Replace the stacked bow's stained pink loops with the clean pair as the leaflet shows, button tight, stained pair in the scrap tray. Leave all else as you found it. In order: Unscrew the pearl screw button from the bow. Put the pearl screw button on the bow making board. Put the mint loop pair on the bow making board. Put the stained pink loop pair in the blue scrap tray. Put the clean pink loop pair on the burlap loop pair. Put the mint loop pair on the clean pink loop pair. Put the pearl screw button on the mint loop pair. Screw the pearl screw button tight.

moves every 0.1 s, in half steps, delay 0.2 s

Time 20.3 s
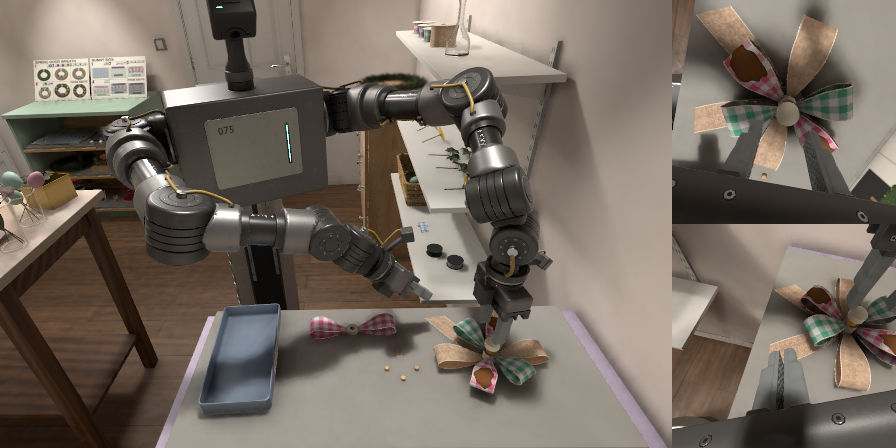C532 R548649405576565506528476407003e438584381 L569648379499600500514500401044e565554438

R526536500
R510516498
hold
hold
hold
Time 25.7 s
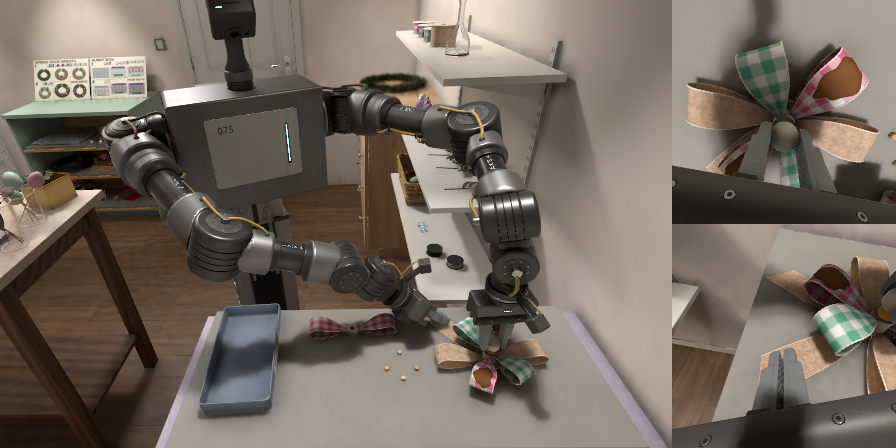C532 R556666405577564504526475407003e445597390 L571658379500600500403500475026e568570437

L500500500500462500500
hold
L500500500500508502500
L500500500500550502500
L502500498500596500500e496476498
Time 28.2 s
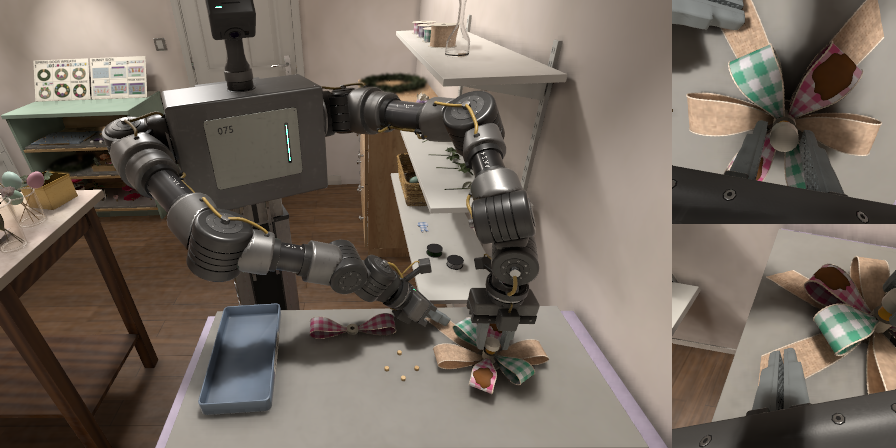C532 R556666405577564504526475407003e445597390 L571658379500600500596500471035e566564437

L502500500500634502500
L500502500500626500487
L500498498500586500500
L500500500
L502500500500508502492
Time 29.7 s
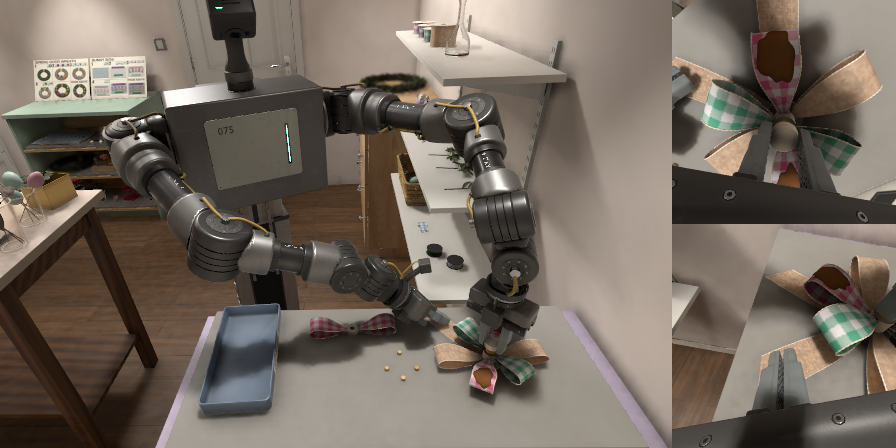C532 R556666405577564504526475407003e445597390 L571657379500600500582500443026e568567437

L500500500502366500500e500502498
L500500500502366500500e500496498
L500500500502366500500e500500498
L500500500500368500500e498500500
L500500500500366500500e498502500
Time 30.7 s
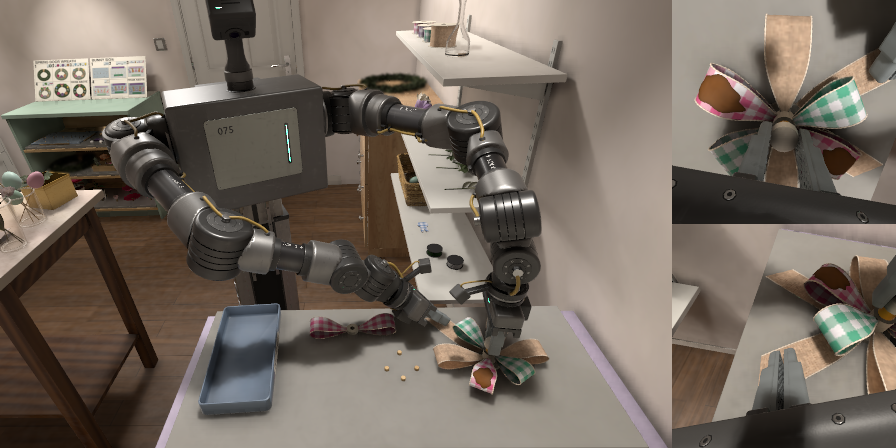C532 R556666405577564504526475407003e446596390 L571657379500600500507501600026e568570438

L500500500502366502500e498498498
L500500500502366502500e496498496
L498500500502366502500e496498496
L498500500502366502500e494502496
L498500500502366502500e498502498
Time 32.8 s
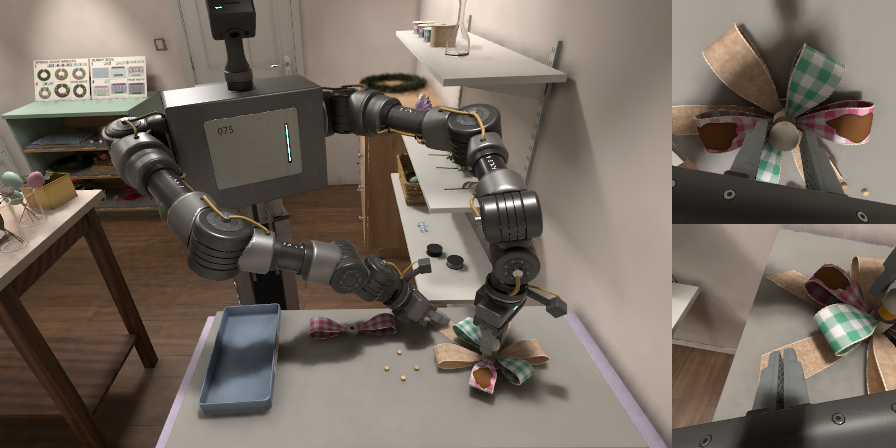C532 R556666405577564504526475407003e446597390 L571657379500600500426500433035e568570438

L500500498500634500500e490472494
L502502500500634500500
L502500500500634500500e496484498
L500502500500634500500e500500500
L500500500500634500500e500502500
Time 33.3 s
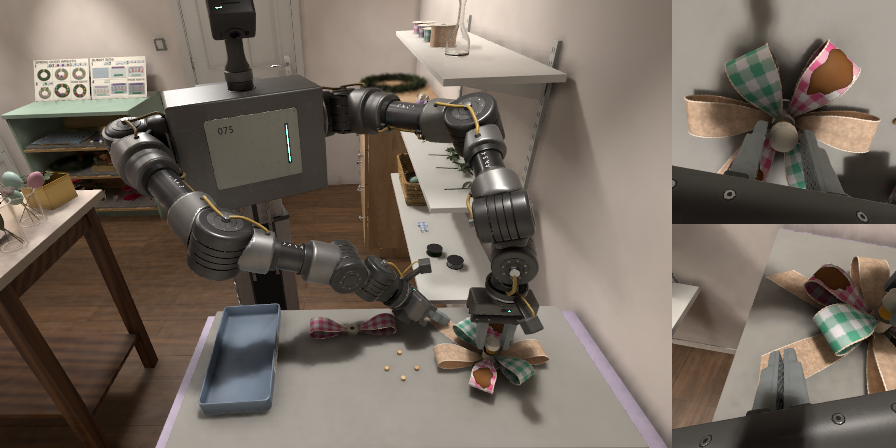C532 R556666405577564504526475407003e446596390 L571657379500600500402500521035e567564437

L502502500500632500500e500502500
L502500500500634500500e500500500
L500500500500634500500e498502498
L500500500500636500500
L500500498500634500500e500500500
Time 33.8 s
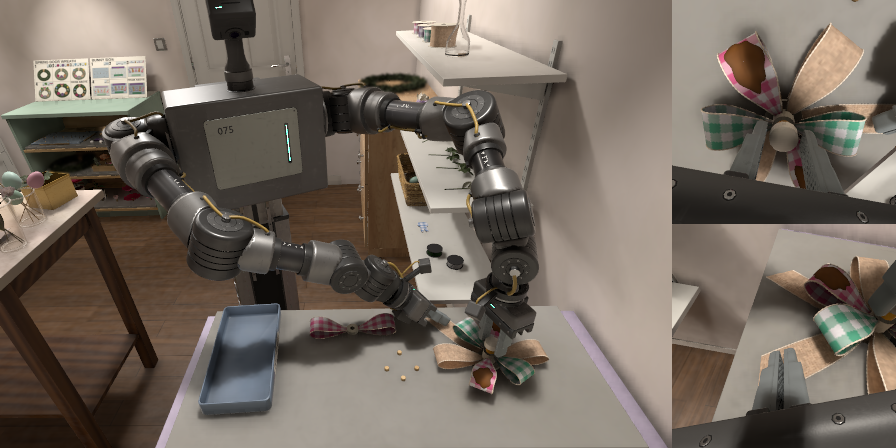C532 R556666405577564504526475407003e446597390 L571657380500600500486500599035e567564437

L500500498500632500500e500502500
L500500500500634500500e500502500
L502500500500634500500e500500500
L500500500500636502500e500498500
L500500500500634502500e500500500
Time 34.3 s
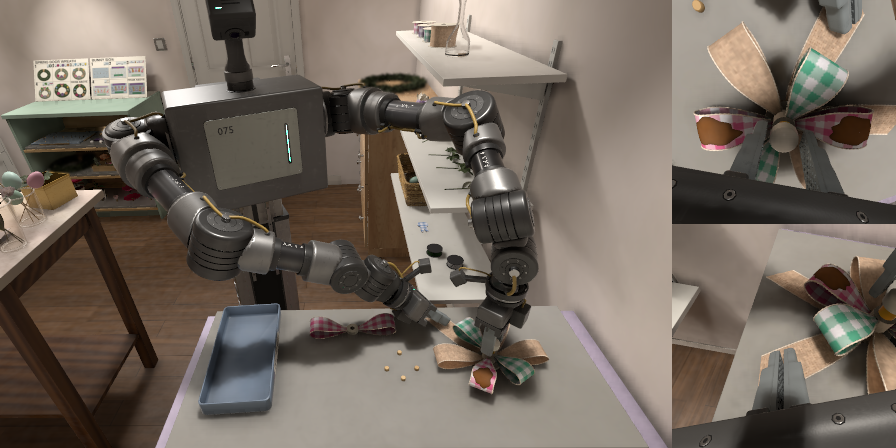C532 R556666405577564504526475407003e446597390 L571657379500600500576500565035e566564437

L500502500500634500500e500500500
L500500498498634500500e504506502
L500500498500634500500
L502500500500632500500e500498500
L500502500500634500500
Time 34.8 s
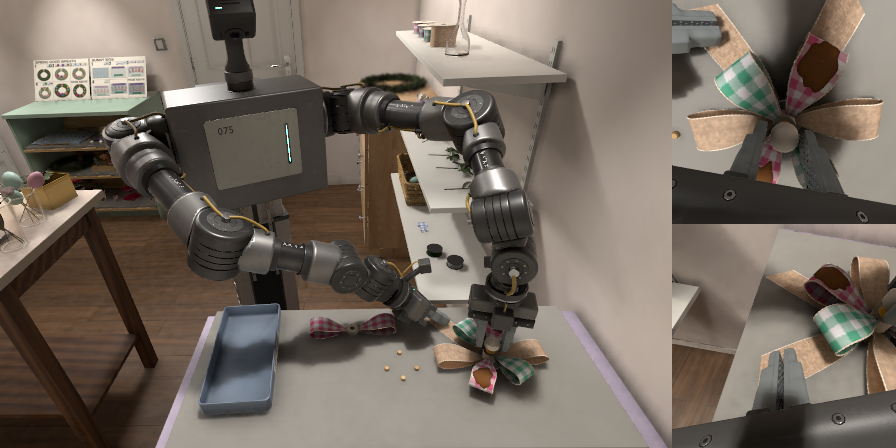C532 R556666405577564504526475407003e446596390 L571657379500600500586500450035e567564437

L500500500500626502486
L500500500500586500500
L500500500500538500500
hold
L502502500500492500500
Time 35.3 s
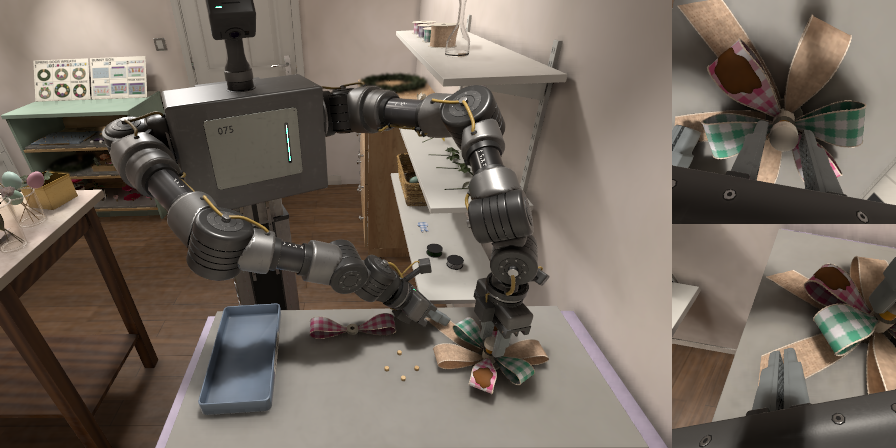C532 R556666405577564504526475407003e446597390 L571657379500600500512500401027e565561436

L502500500500450500492
L502500500500404500500
L502500500500372500500
L500500500500366500500
L500500500500366500500
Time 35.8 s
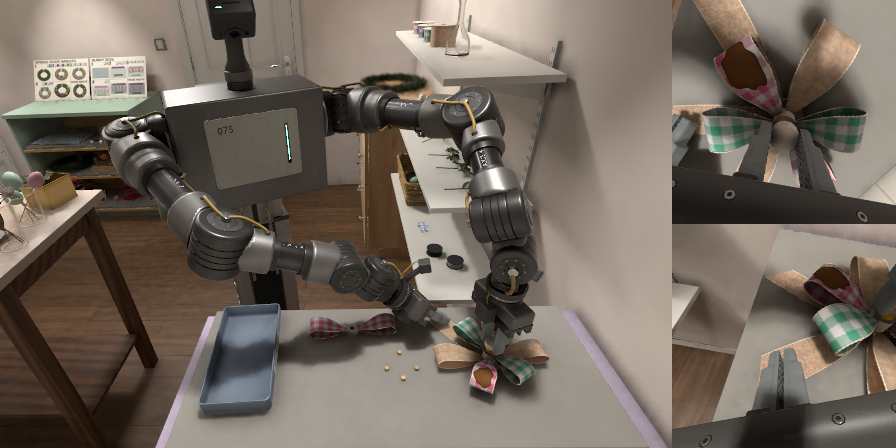C532 R556666405577564504526475407003e446597390 L571657379500600500539500408026e566563437

L500500500500366500500
L500500500500366500500e504516502
L500500500502366500500e500502498
L498500500502366500500e496498496
L498500500502366500500e500500498
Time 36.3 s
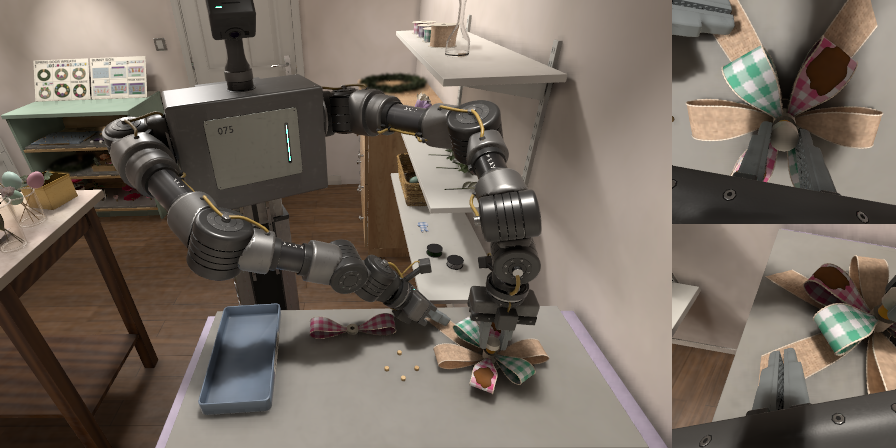C532 R556666405577564504526475407003e446597390 L571657379500600500600500506026e568569438

L498500500500366500500e500500500
L500502502500366500500e498500500
L500500502502364502500e500500500
L500500500502366502500e494502496
L498500500502366500500e496500496
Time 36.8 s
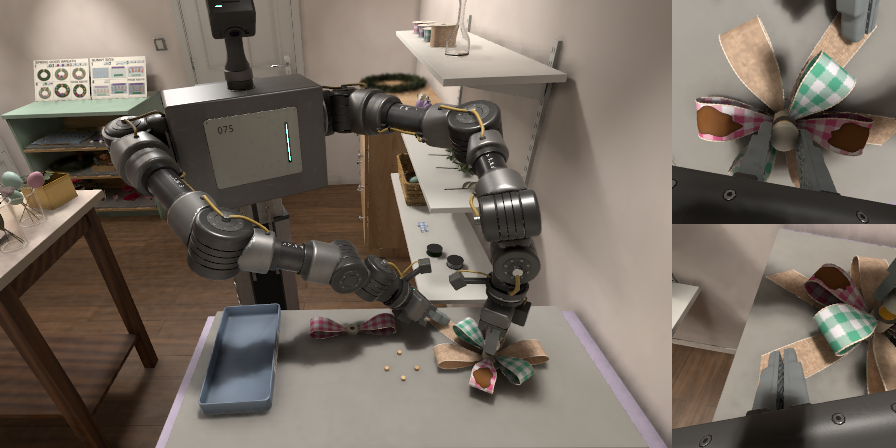C532 R556666405577564504526475407003e446597390 L571657379500600499539501592026e568569438

L498500500502366500500e496498496
L500502500502364500500e496500496
L500502500502366502500e494502496
L500500500502366502500e494498496
L500500500502366502500e498498498
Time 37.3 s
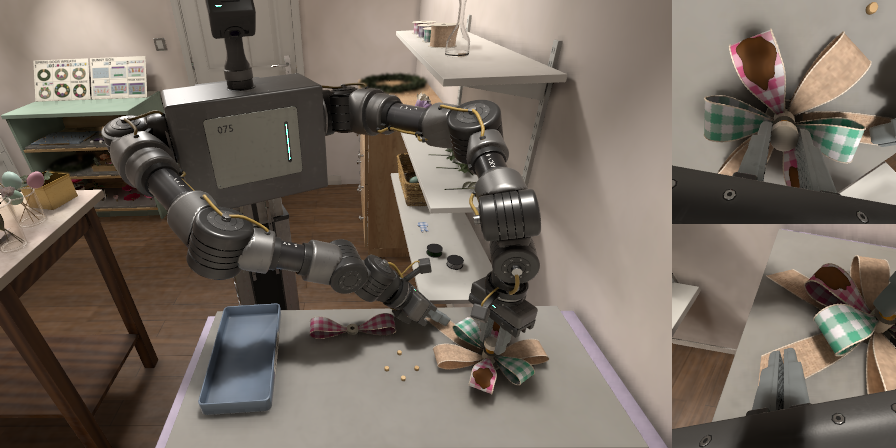C532 R556666405577564504526475407003e446596390 L571657379500600499443501582026e569569438

L500500500502364502500e498502498
L500500498502366500500e498504496
L500500498500364500500e496502498
L500500498500372500510e500498500
L500500500500414502509
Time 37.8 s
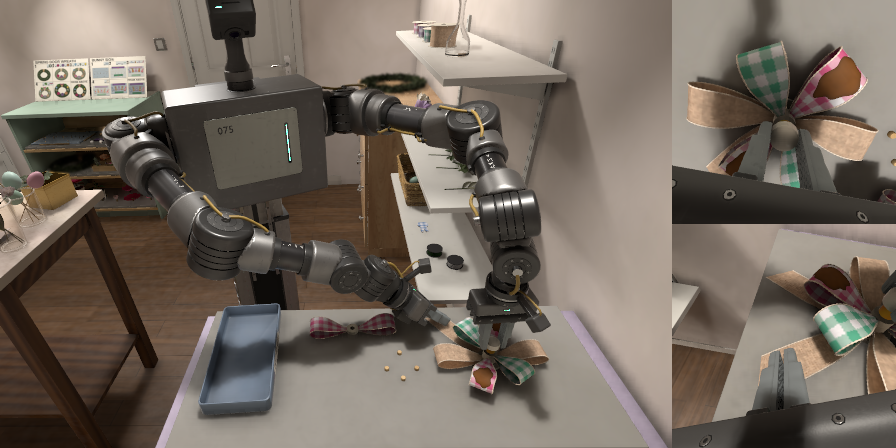C532 R556666405577564504526475407003e446596390 L571657380500600500403500475026e568569437

hold
L502502500500492500500
L502502500500508500500
L500502500500550500500
L500500498500598500500
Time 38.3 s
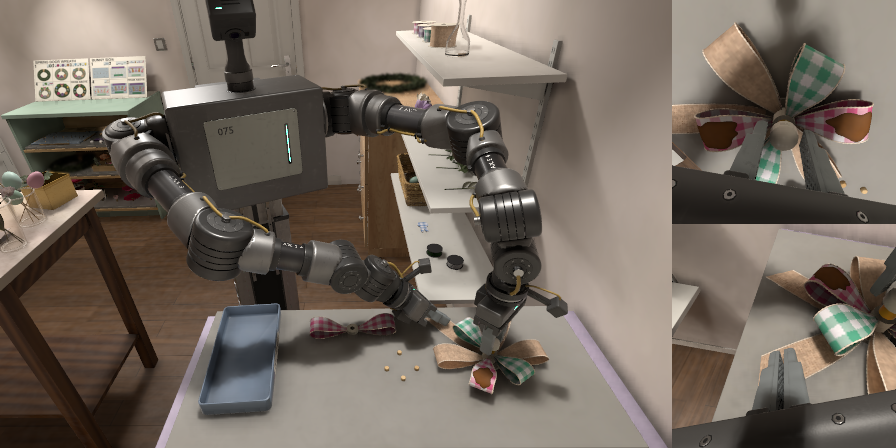C532 R556666405577564504526475407003e446597390 L571657379500600500427500432035e568569437

L500500498500626500500
L500498500500634500500e494470498
L500500500500634500500
L502500500498634500500e498486500
L500502500500634502500e502500502
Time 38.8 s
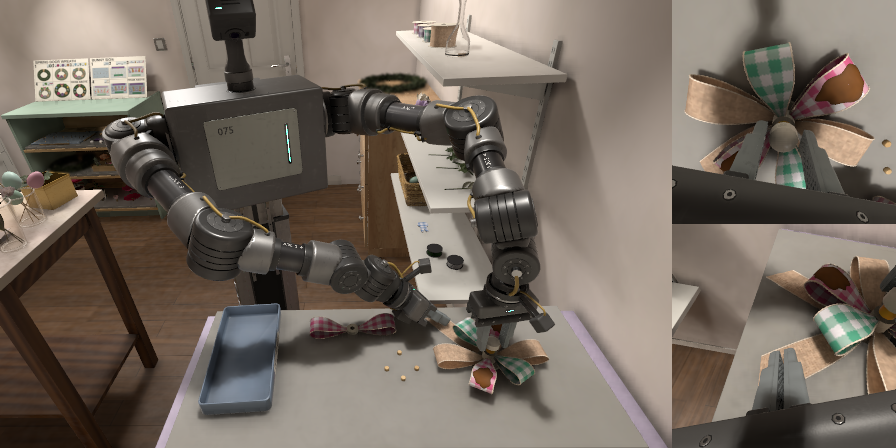C532 R556666405577564504526475407003e446596390 L571657379500600501400500510035e566564437

L502500500500634502500e502502502
L500500498500634500500e500500500
L500500498498634500500e500500500
L500500500500634500500e500500500
L502500500500634500500e500500500
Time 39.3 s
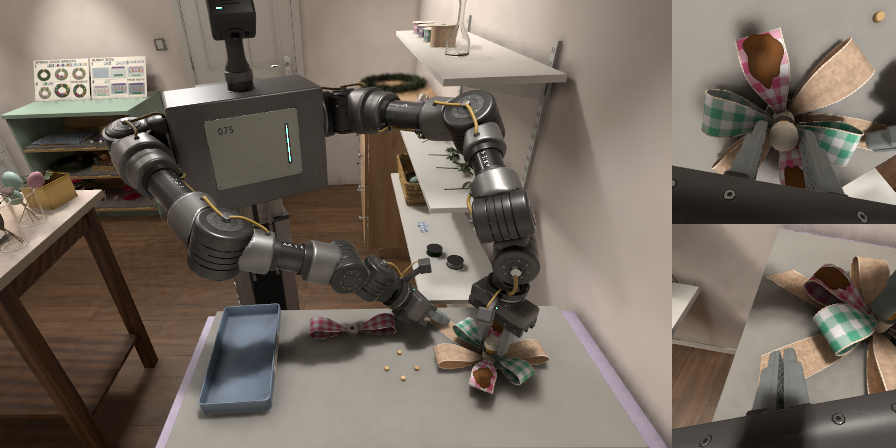C532 R556666405577564504526475407003e446597390 L571657379500600500465500594035e567564437

L500500500500634500500e500500500
L500500498500636500500e500498500
L500502500500634500500e500500500
L500500498500634500500e502500502
L500502500500634502500e506504504
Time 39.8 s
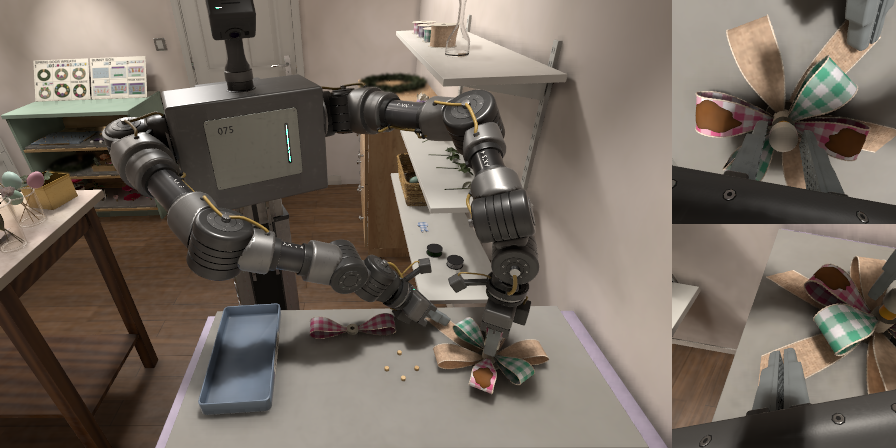C532 R556666405577564504526475407003e446596390 L571657379500600500569500573035e566564437

L500500500500634502500
L502502500500636500500e500498500
L500500500500636500500e500502500
L500500500500634500500e502502502
L502500498500634502500e502500502
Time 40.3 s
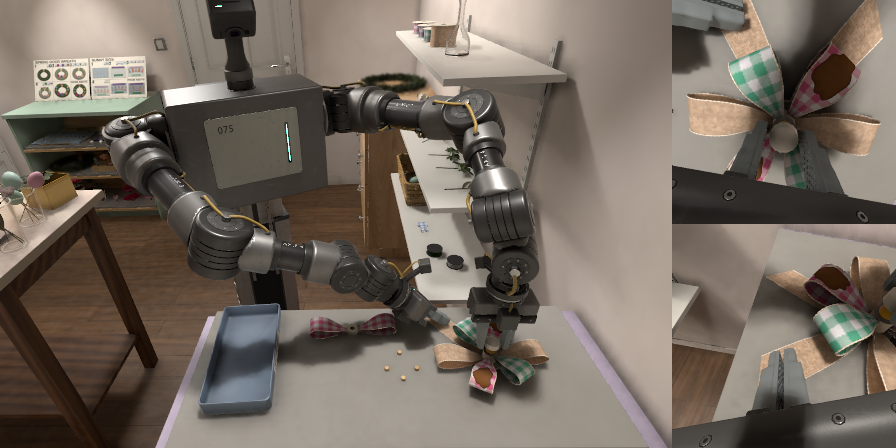C532 R556666405577564504526475407003e446597390 L571657379500600500595500470035e566564437

L500500498500634502500e500500500
L500500498500626500486
L500500500500586500500
L500500500500538500500
hold
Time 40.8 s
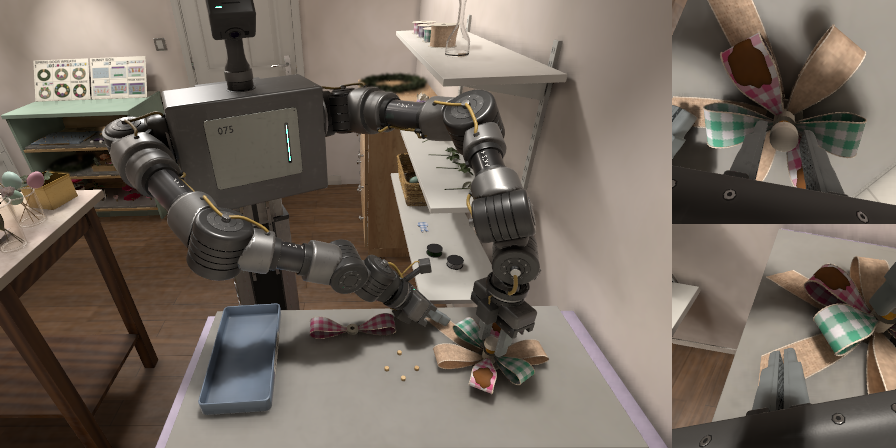C532 R556666405577564504526475407003e446596390 L571657379500600500519500402031e566563436

hold
L502500500500500500492
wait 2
L500500500500450500500
L500500500500400500500
L500500500500368500500
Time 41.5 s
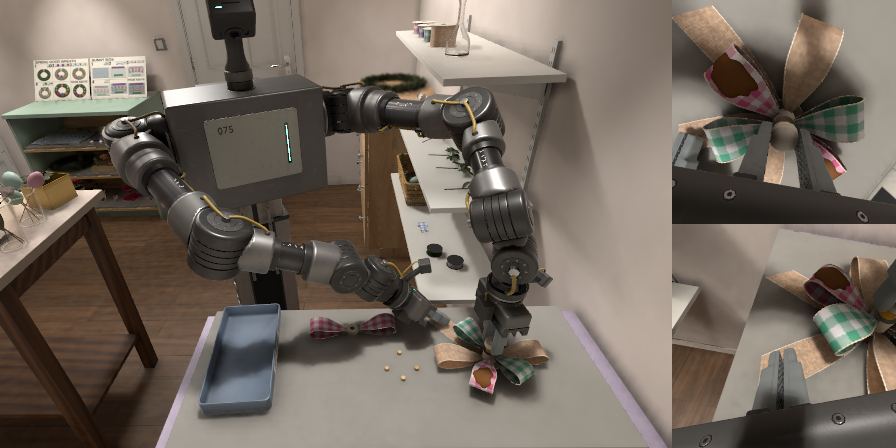C532 R556666405577564504526475407003e446597390 L571657379500600500519500402026e566563437

L500500500500368500500
L500500500500366500500
L500500500500366500500e504514502
L500500500502366500500e500504498
L500500500502366500500e498496498
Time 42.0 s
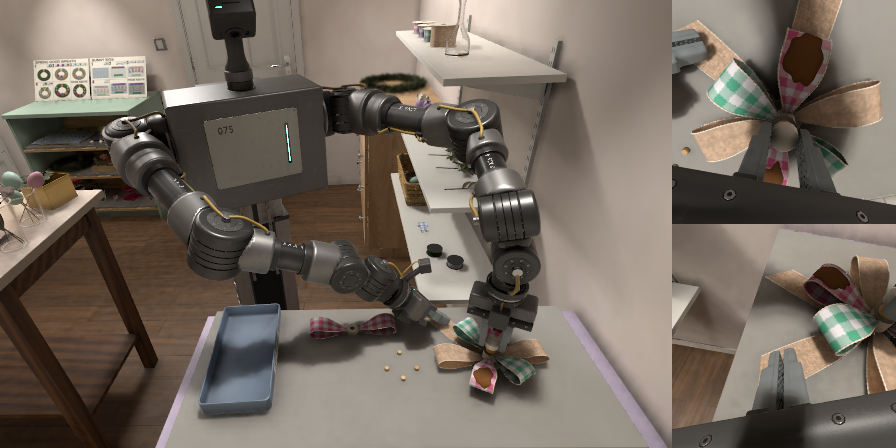C532 R556666405577564504526475407003e446596390 L571657379500600500596500473026e568569438

L500500500502366500500
L498500500502366500500e502498500
L500500500500364500500e500498500
L498500500500364500500e500498500
L500500500502366500500e500504498
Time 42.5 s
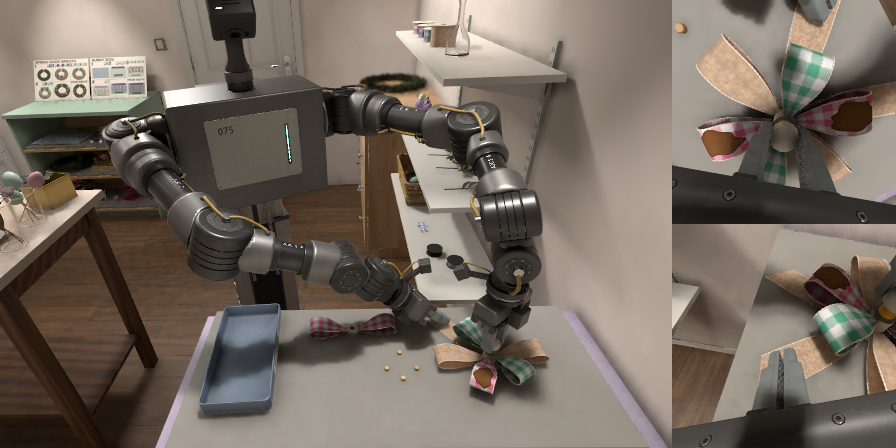C532 R556666405577564504526475407003e446596390 L571657379500600500567500574026e568569438

L500500500502366500500e498496498
L500500500502366500500e494494496
L500500500502364500500
L500500500502364502500e494502496
L500500500502366502500e492498494
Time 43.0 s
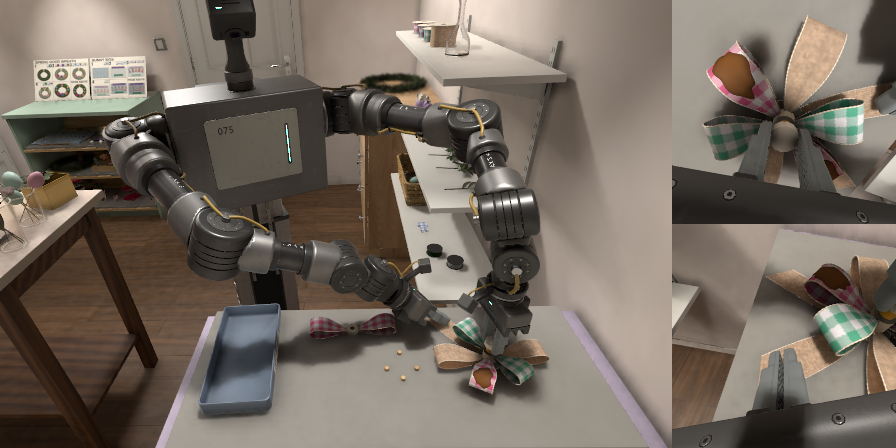C532 R556666405577564504526475407003e446597390 L571657379501600499463501593026e569569438

L498500500502366502500e496496496
L498500500502366502500e496502496
L500500500502366502500e496500496
L500500500502366502500e496500496
L500500500500366502500e498500500
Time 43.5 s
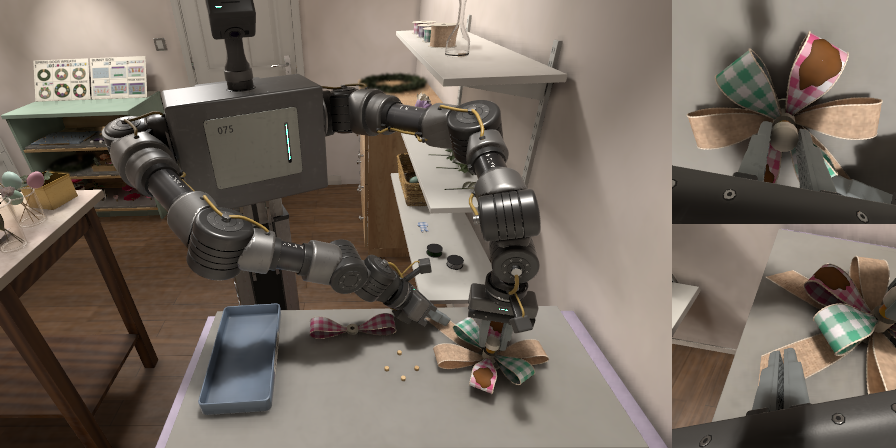C532 R556666405577564504526475407003e446596390 L571657379501600500402501519026e568569438

L500500500500372500510
L500500500500414500509
hold
hold
L500500498500508502500
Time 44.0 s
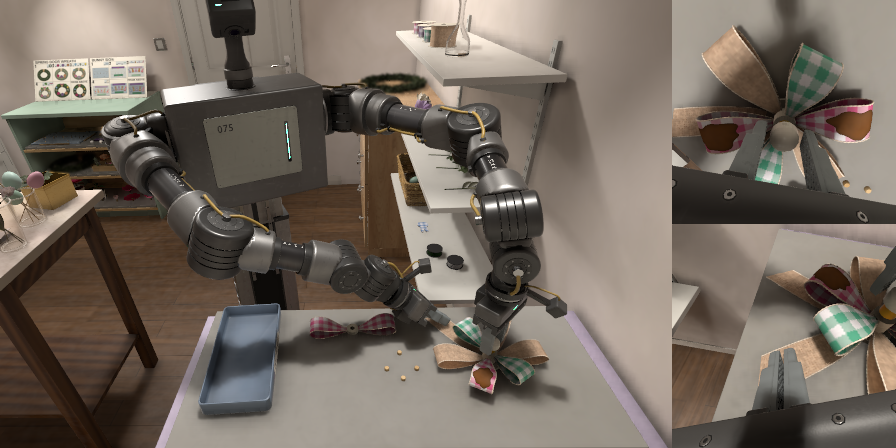C532 R556666405577564504526475407003e446596390 L571657380500600500427500432035e568570437

L500500498500550502500
L500500500500596500500
L500500500500628500500e498476500
L500500500500634500500
L502500500500634500500
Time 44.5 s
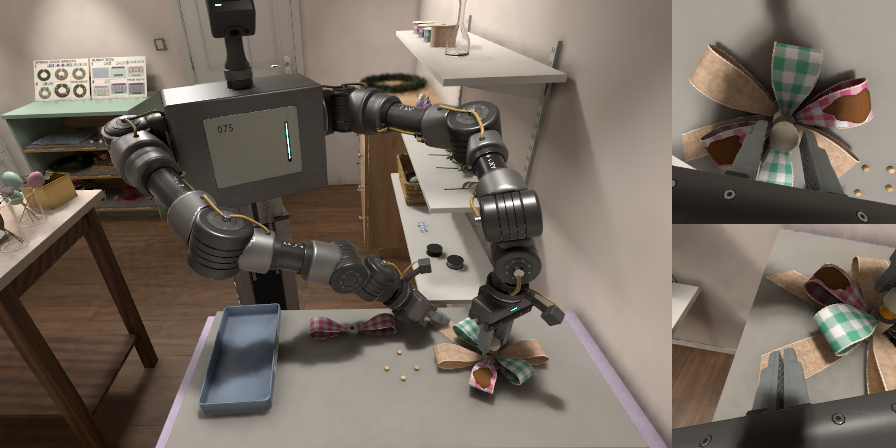C532 R556666405577564504526475407003e446596390 L571657379500600500403500477035e568568437

L500500500500634500500
L500500500500634500500e498488500
L500500500500634502500e500500500
L502500498500634502500
L502502498500634500500e500500500
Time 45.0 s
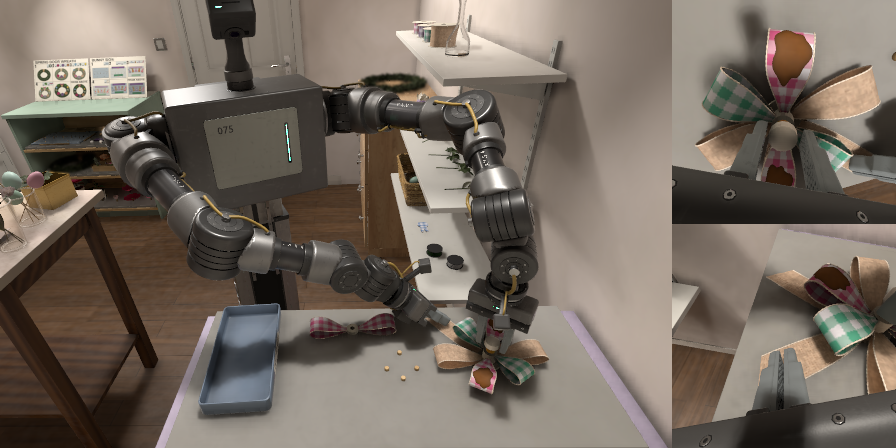C532 R556666405577564504526475407003e446597390 L571657380500600500436500577035e567564437

L500500498498634500500e500500500
L500500500498634500500e506504504
L500500500500634500500
L500502500500634500500e500500500
L500502500500634500500e500502500
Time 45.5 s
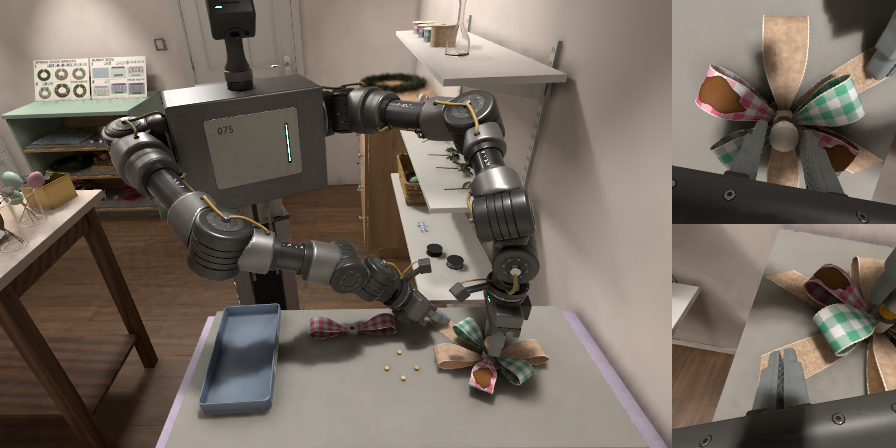C532 R556666405577564504526475407003e446597390 L571657379500600500531500595035e567564437

L502500500500632500500e502502502
L502500500500634500500e500500500
L500500498500634500500e500500500
L500500498500634502500e500500500
L500500498500634502500e500500500
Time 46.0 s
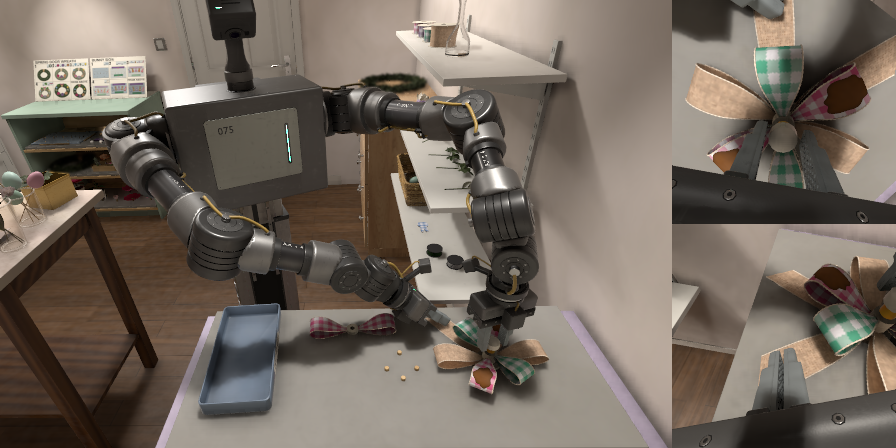C532 R556666405577564504526475407003e446597390 L571657380500600500600500503035e567564437

L500500500500634500500e500500500
L500500500500634500500e502498502
L500500500500634500500
L500500500500626500486e496490498
L500500500500584500500
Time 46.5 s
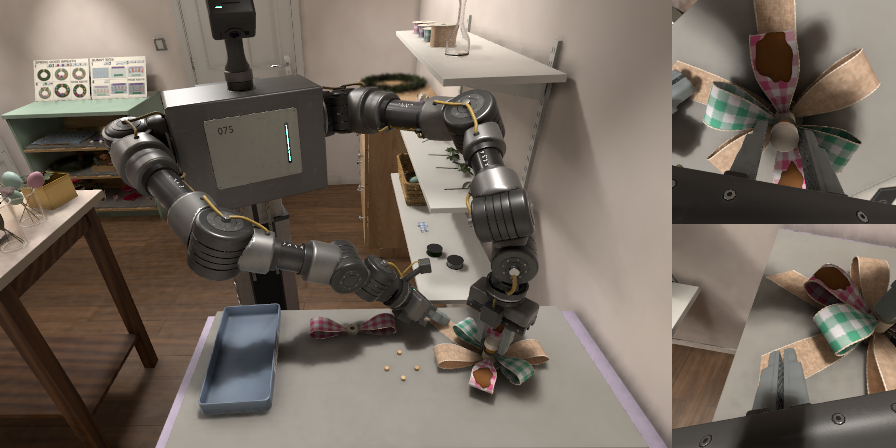C532 R556666405577564504526475407003e446597390 L571657379500600500547500412035e566563437

hold
L502502500500508502500
L502502500500492500500
L502502500500450500492
L502502500500404500500
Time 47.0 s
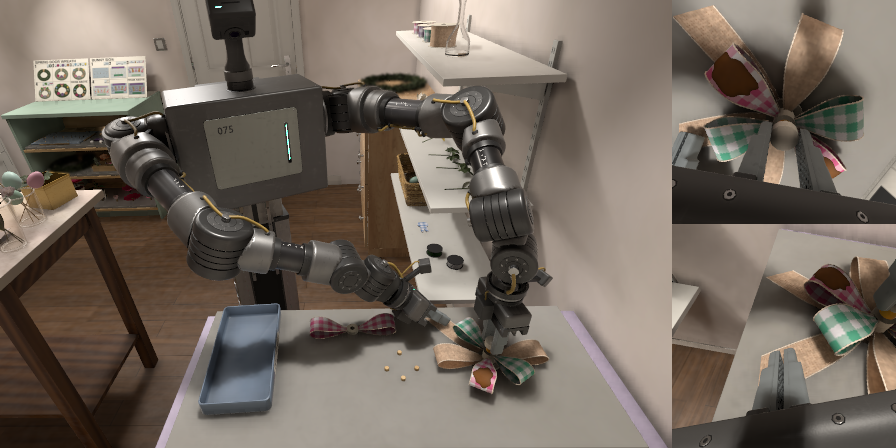C532 R556666405577564504526475407003e446597390 L571657379500600500512500401026e566562437

L500502500500374500500
L500502500502366500500
L500502500502364500500
L500502500500366500500e504514502
L500502500500366500500e504506502
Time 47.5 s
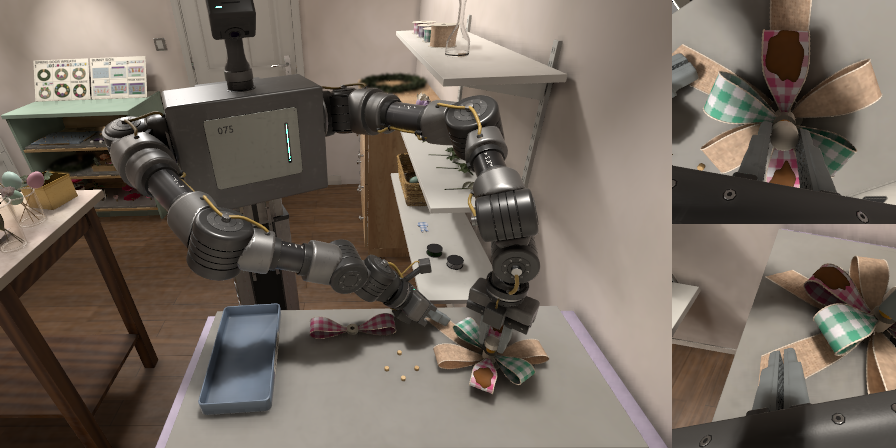C532 R556666405577564504526475407003e446596390 L571657379500600500588500452026e568568437

L500502500500364500500e500502500
L500502500502364500500e500504498
L500502500502366500500e500502498
L498502500502366500500e500502498
L498502500502366500500e500500498
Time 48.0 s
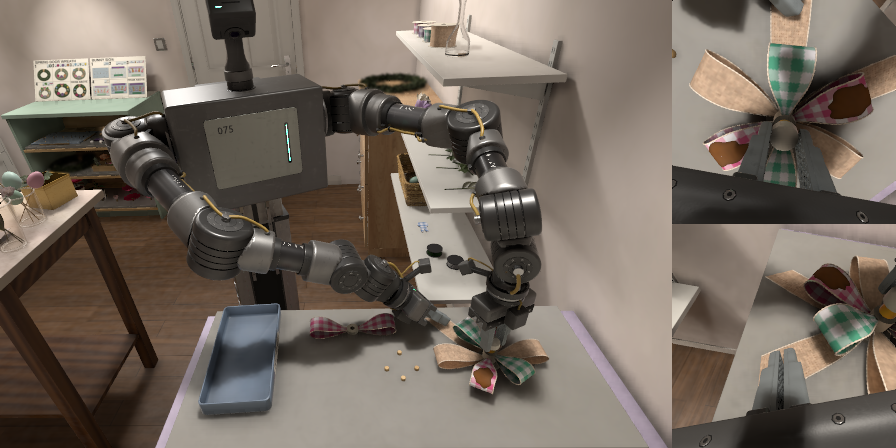C532 R556666405577564504526475407003e446597390 L571657379500600500581500558026e568569438

L498502500502366500500e500500498
L498502500502366502500e498494498
L498502500502366502500
L498502500502366502500e494500496
L498502500502366500500e496500496
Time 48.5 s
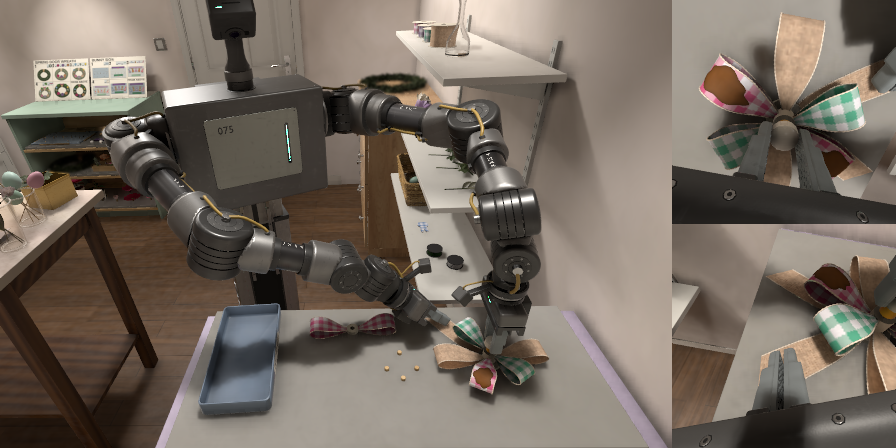C532 R556666405577564504526475407003e446597390 L571657379500600499484501599026e568569438

L498502500502366502500e494498496
L498502500502366502500e494504496
L498502498502366502500e496500496
L498502498502366502500e496500496
L500502498500366502500e496504498
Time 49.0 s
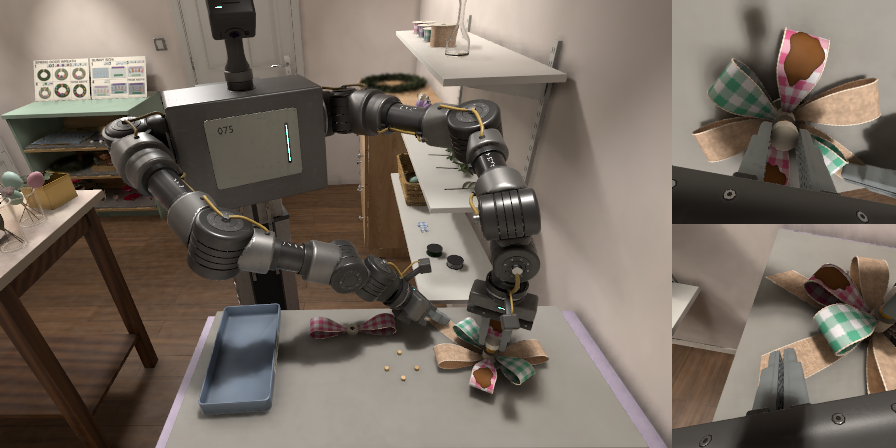C532 R556666405577564504526475407003e446597390 L571656380500600500408501539026e568569438

L500502498500366502500e500502500
L500502498500374500500
L500502498500416500500
L500502500500462500500
hold
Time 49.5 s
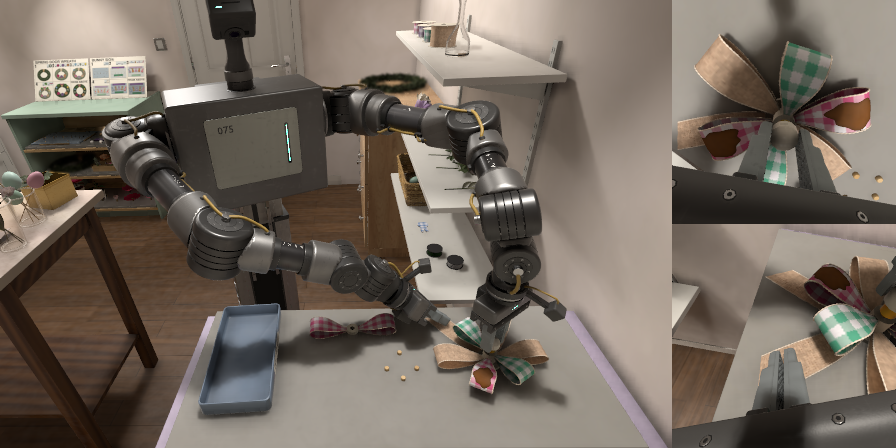C532 R556666405577564504526475407003e446597390 L571656380500600500425500434026e568570437

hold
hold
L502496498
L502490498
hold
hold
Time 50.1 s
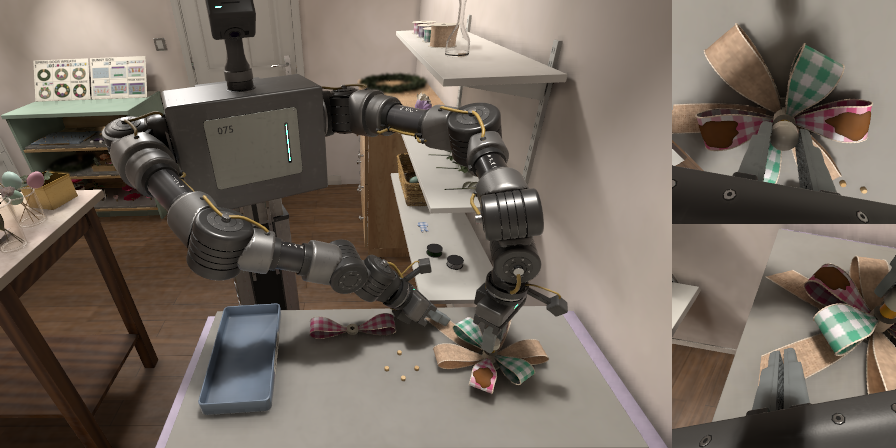C532 R556666405577564504526475407003e446597390 L571656379500600500427500432026e568570437

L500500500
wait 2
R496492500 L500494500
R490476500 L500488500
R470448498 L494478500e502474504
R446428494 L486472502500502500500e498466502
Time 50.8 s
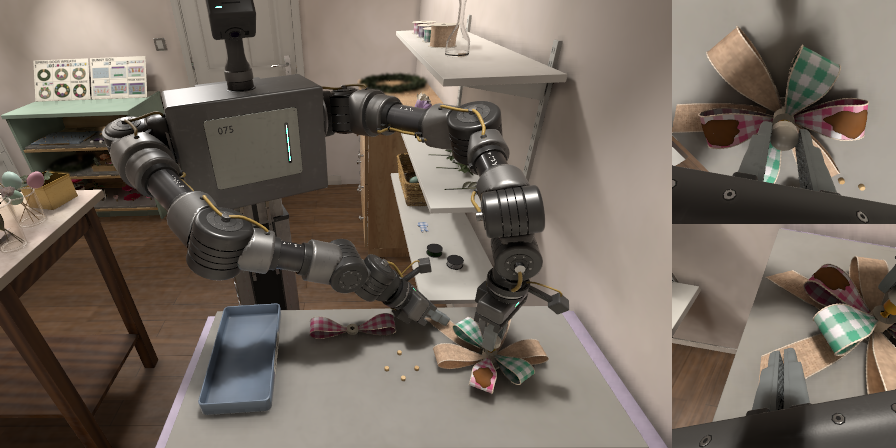C532 R555665405577564504526475407003e446596390 L571655379500600500427500432026e568569438

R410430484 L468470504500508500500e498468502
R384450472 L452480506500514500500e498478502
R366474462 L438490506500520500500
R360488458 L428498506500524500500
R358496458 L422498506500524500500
